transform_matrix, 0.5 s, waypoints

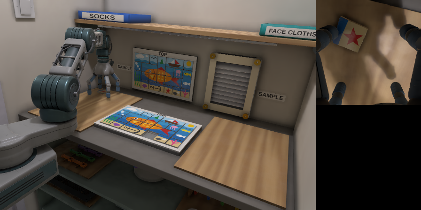R 693 152 40, 0 0 -100, -57 -82 0, 135, tips 0 -77 158, 79 0 158, 0 78 158, -78 0 158. Base. Camera -266 -631 455, 84 40 -37, 45 -89 6
matrix: 0.820 -0.572 0.001 0.693 -0.572 -0.820 0.001 0.152 0.001 -0.002 -1.000 0.040; gripper: 0.135; thumb: 0.000 -0.077 0.158; index: 0.079 0.000 0.158; middle: 0.000 0.078 0.158; ring: -0.078 0.000 0.158
base: 0.000 0.000 0.000

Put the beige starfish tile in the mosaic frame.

matrix: 0.930 -0.367 -0.001 0.715 -0.367 -0.930 0.001 0.178 -0.001 -0.001 -1.000 0.039; gripper: 0.096; thumb: 0.000 -0.055 0.158; index: 0.060 0.000 0.158; middle: 0.000 0.057 0.158; ring: -0.057 0.000 0.158
